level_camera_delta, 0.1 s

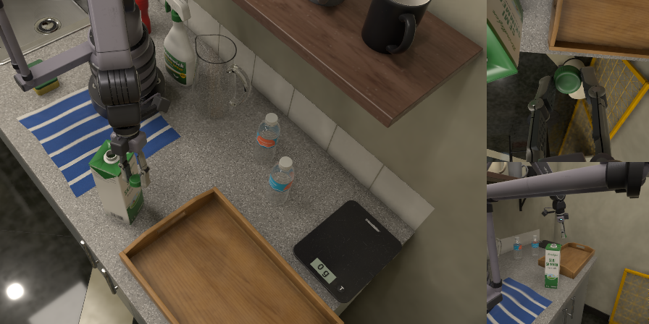R -136 767 461, 6 97 -24, 92 -15 -37, 26. Camera 1031, 7 83 55, 100 -8 0

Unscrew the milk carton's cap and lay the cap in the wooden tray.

R528518469496528489474
